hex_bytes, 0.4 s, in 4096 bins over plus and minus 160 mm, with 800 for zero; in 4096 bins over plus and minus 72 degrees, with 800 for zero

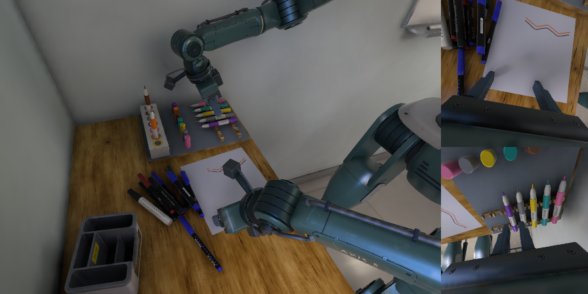R 3 426 596, 34 93 13, -34 -1 94, 20. L 50 485 289, -22 86 46, 90 0 43, 80. Base. Camera 501, 2 70 72, 100 -4 0

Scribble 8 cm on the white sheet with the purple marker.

7FF7CB8EC80278B7FED2880080080080080080045D800800800
